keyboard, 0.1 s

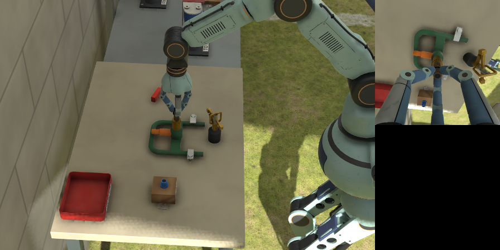R -15 1284 1456, 0 100 0, 92 -1 -38, 11, tips 0 -13 146, 12 7 147, -12 7 147. Base. Camera 2265, 1 68 73, 100 -1 0

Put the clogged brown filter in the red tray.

> a2 r19 s3 x11
